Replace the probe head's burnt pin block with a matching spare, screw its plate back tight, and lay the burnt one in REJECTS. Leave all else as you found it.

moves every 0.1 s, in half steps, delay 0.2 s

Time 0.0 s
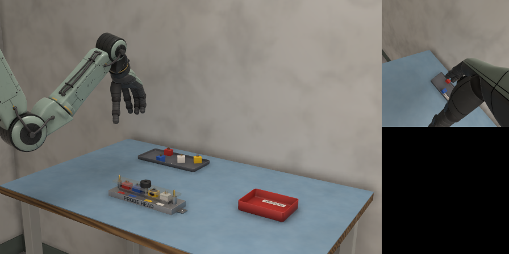C516 R446596631500600500528500596115t519487648i527625649m505626650r484626645e389588555

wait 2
Ri501500500m501500500r500488501
Ri502500500m502500500r500451492
Ri503500500m502500500r502429465
Rm502500500r503438437
Rr503470443
hold
Rr500500491
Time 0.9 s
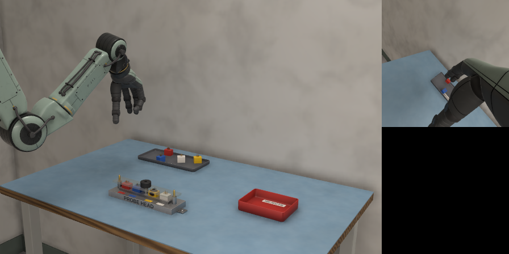C516 R446596631500600500528500596115t519487648i530625649m507626650r485555613e389588555

Ri500499500r500500498
R503500491500506500500t500504501i500494501m500496500
R508500477500516500500t500507501i500491501m500493500
R518500453500526500500t500510501i500489500m500490500
R526500428500534500500t500510500i500489500m500489500
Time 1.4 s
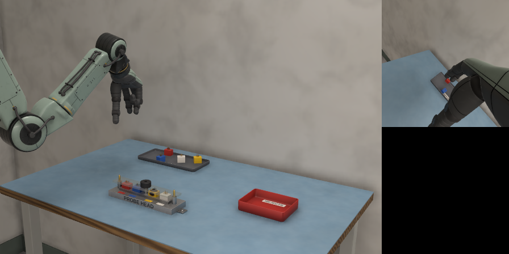C516 R446596630500600500530500595115t519488648i530623650m508625650r486548580e388588554

R532500411500536500500t500511500i500496500m500489500
R534500405500536500500t500504500i501496500m500495500
R536502403499538499500t500505500i500497500m500495500
R536504403497538500500t500506500i500497500m500498500r500500499
R534510405497538500500t500520500i499492500m500491499r500500497
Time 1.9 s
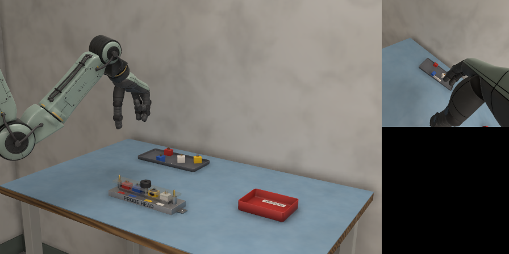C516 R454596611500600501557499582088t520503649i530610650m508610650r486548580e383591546

R536522406497538500500t500501500i500499500m500499500r501500500
R533538412499538499500r500500501
R527558423499536499500
R521568445497536500500
R512570467497538500500
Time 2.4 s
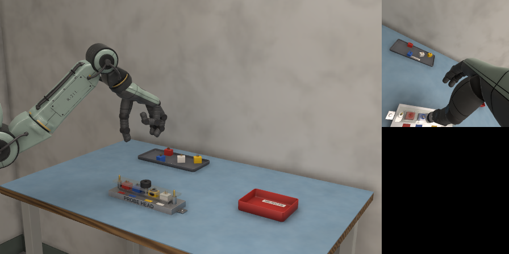C516 R463601585500600501583500556077t520510649i530605650m508606650r487548579e376593537

R507560484499534499500
R503542494499528499500
R500522500499518499500
hold
R500502500
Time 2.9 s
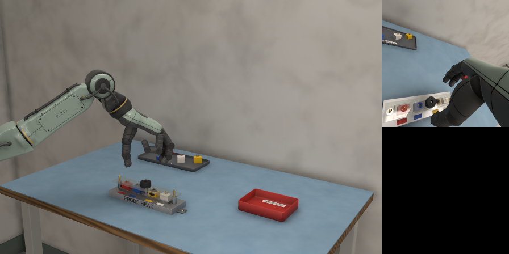C516 R467617576499600500596500527081t520506649i530606650m508607650r486548580e367594534

hold
hold
R499506501
R499518501e499518499
R500532500e501536501
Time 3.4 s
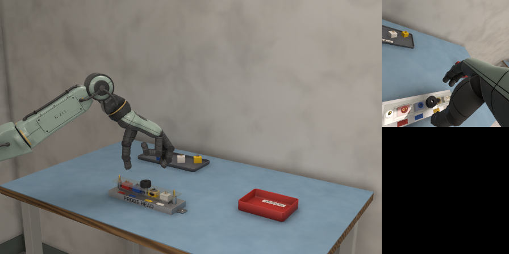C516 R467618576500600500597500524081t520506649i530606650m508607650r486548580e366594533

R500534500e501540501
R500524500e501528501
R500510500
R500502500
hold
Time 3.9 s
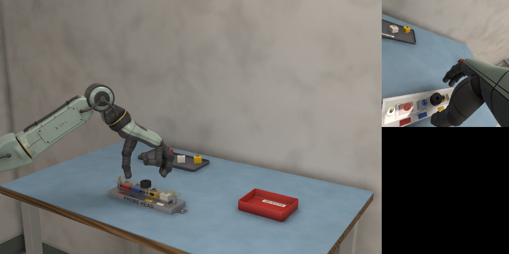C516 R467626576500600500597500524081t520506649i530606650m508607650r486548580e366602533

hold
R500502500500502500500
R499508504t500504500i500497500m500496500
R496516507t500507500i500493500m500493500
R496520504t500510500i500490500m500490500
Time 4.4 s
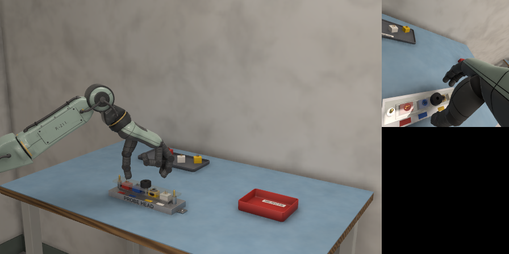C516 R467626576500600500597500523081t520506649i530606650m508607650r486548580e366602533

R496522501t500511500i500489500m500489500
R499520501t500511500i500489500m500489500
R500516500t500510500i500489500m500488500
R501510499t500509500i500489500m500489500
R500506500t500509500i500489500m500489500
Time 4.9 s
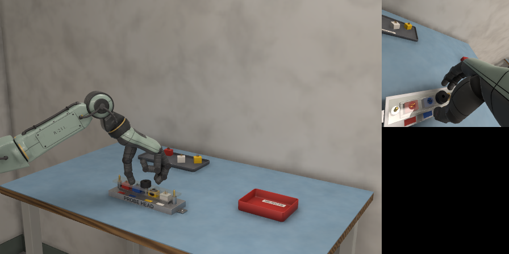C516 R466631577500600500597500523052t520520649i530592650m508592650r486548580e364602533

R500502500500496500500t500509500i500488500m500489500
R500500500500494500500t500510500i500494500m500493500
R500500500500498500500t500510500i500494500m500495500
R500500500500504500500t500502499i500497499m500498499r500500499
R500500500500502500500t501514495i499491497m500492496r500500497
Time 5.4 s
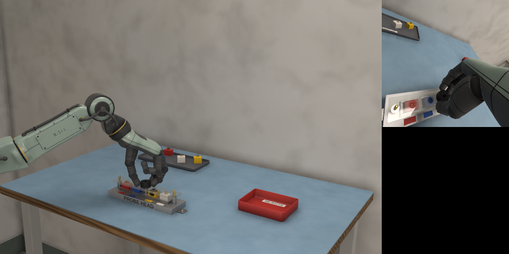C516 R466632577500600500597500526026t520533649i531578650m508578650r486548580e363602532

R500500500500494500500t503527489i498485494m500485493r500500496
R499500499500490500500t504533487i497482494m499483492
R499498499501486499500r500500497
R500498500501476499500t503534487i497481494m499482493r500500497
R500498500500466500500t503533487i497480493r500500497
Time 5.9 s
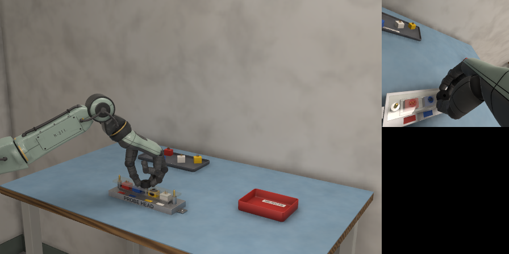C516 R466632577500600500596500529021t520536648i531576650m508576649r486548576e363602532

R500498500499454501500r500501497
R500500500500444500500r500501497
R499500499500438500500
R499498499500432500500r500501497
R501500499500430503500
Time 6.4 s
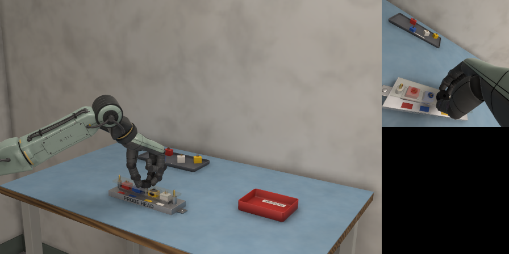C516 R466632577501600500576499566021t520535648i530575650m508576650r486549571e366602533

R501500499500426503500
R501500499500424500500r500501498
R501498499500450500500
R500498500499482501500
hold
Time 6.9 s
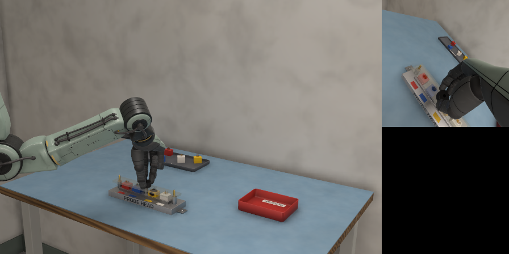C516 R466632577500600501518499598021t521535648i530576650m508575650r486551568e383600535

hold
R500500500500496500500t501519494i499490497m500491496
R500500500500494500500t500502500i500499500m500499500
R500500500500504500500t500499500i500501500m500501500
R500500500497514500500
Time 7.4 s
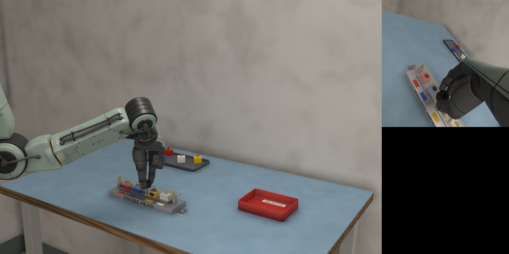C516 R466632577500600500513500599022t521535648i531576650m508576650r486551567e386599535

R501502504489514503500t500500499i499501500m500501500
R503506508479508504500
R503508511476506505500t500497500i500504500m500504500
R506512514475506506500t500494500i500511500m500508500r500498505
R526516522475506506500t500491500i500517500m500512500r500497508
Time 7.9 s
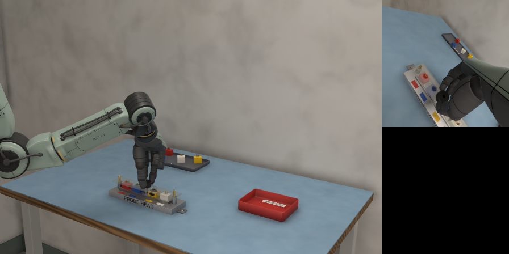C516 R466632578498599490521510597027t520530648i530576650m508578650r486551567e386599536

R544516532476508505500t500491500i500522501r500497508
R541516541483506503500t498495500i501525503r500499507
R523506545494504500500t498502500i501503501r500500505
R495500540t500507500i501495501
R469500531501502499500t503509500
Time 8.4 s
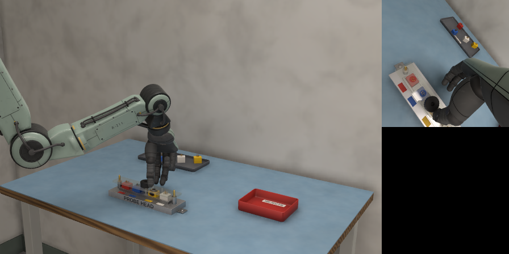C516 R474635585492596472526529592061t518513649i530597650m508590650r486548577e397595543

R454500519t506508500i500496500
R446500501501504501500t512504501
R454504478500506503500t517499502
R474504458500506500500t513492502
R505502455t506489502
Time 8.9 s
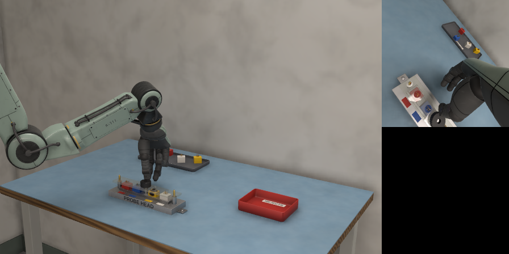C516 R466634590492596473527529592039t517531647i531590650m508590650r486548579e393596545

R531500463501504501500t502492501
R545502483t498495500
R548500502500502500500t494497500
R537498522499502499500t493503500
R522496538499502499500t492509500
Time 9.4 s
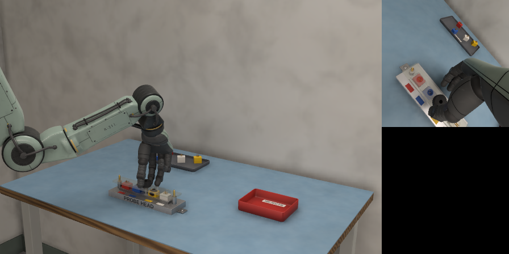C516 R470635581490596473530529591057t530513649i531590650m508590650r486548579e392596542

R499500544500502500500t495513499
R476502541501502499500t499516499
R455500526501504499500t505515499
R446498503t509509500
R453502479499504501500t513502501
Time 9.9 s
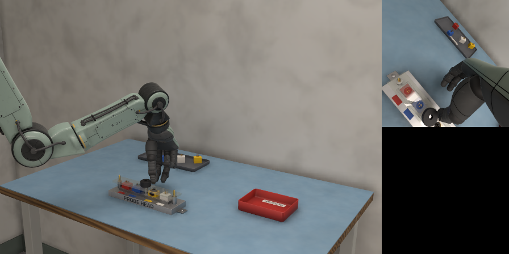C516 R472634590491596473532528590048t509523647i531590650m508590650r486548579e396595545

R476502462500504500500t509495501
R504502456501504501500t505491502
R528502460500504503500t500488502
R542502477499504501500t495489502
R551500497t491491501
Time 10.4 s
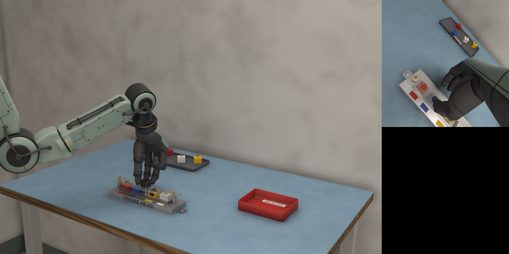C516 R466634583490596474535528589041t530530648i531590650m508590650r486548579e389597542

R544500518501502499500t490500500
R529498536t489508499
R501500545500502500500t493512499
R476500541t498513499
R456500525500502500500t504511499
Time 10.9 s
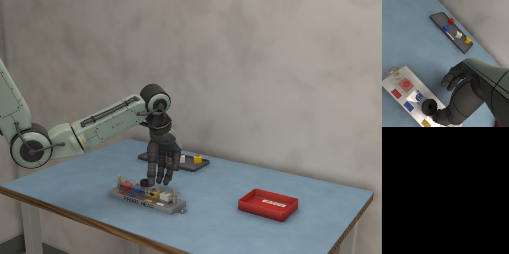C516 R475634585489596474537528588057t516513649i531590650m508590650r486548579e397595544

R448500505500504500500t509507500
R453502482t513500501
R471502464500504500500t511493502
R501502456500504500500t506488503
R526502459500504500500t501486503
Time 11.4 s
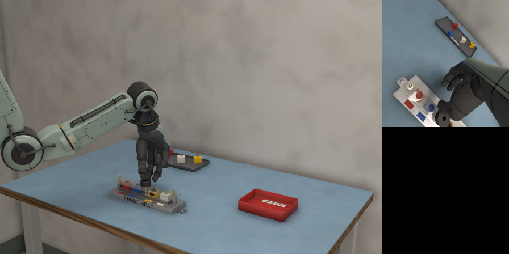C516 R466634588489596474539528588035t520535646i531590650m508590650r486548579e390597544

R542502474t495488502
R549500492500502500500t491492501
R543500516500502500500t490501500
R527498535500502500500t491507499
R502500544500502500500t494511499
